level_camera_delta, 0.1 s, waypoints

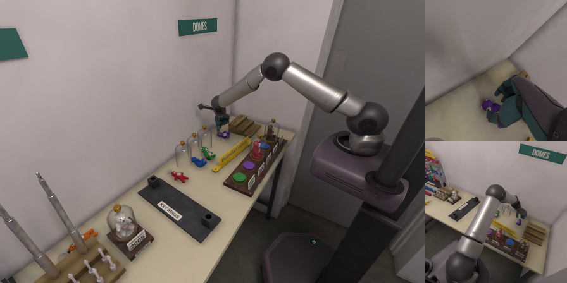R 39 594 1077, 0 100 0, 23 0 97, 24, tips 15 19 124, 15 74 126, 6 43 75, -10 40 66, -21 39 60. Base. Camera 1499, 0 54 84, 100 0 0

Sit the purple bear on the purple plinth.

R499503502500500500501t500500500i500500500m500500500r500500499l500500500 B500500500
